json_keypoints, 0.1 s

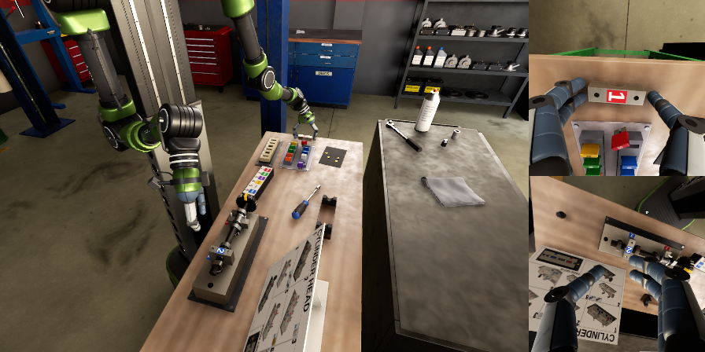R 447 -219 1110, 0 0 -100, -82 57 0, 35, tips 0 -27 146, 12 25 147, -12 25 147. L 62 665 819, 0 0 -100, 88 47 0, 87, tips 0 53 145, 12 -52 147, -12 -51 146. Base. Camera 907 -402 1599, -59 52 -62, 68 73 -2
{"right": {"points": [447.4, -219.6, 1229.9, 469.7, -235.1, 1109.8, 425.0, -203.9, 1109.9], "thumb": [0.0, -26.6, 145.6], "index": [11.5, 25.1, 146.7], "middle": [-11.5, 25.0, 146.7]}, "left": {"points": [62.5, 664.8, 938.7, 109.8, 689.9, 818.7, 15.1, 639.5, 818.7], "thumb": [0.0, 52.9, 145.5], "index": [11.5, -51.6, 146.7], "middle": [-11.5, -51.4, 146.5]}, "base": [0.0, 0.0, 0.000]}

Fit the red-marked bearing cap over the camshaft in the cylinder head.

{"right": {"points": [447.4, -219.9, 1229.8, 469.8, -235.3, 1109.8, 424.9, -203.9, 1109.9], "thumb": [0.0, -27.1, 145.8], "index": [11.5, 25.2, 146.6], "middle": [-11.5, 25.1, 146.6]}, "left": {"points": [61.8, 664.4, 938.8, 108.7, 689.3, 818.8, 14.9, 639.2, 818.9], "thumb": [0.0, 51.0, 145.5], "index": [11.5, -49.7, 146.7], "middle": [-11.5, -49.1, 146.4]}, "base": [-0.1, 0.2, 0.000]}
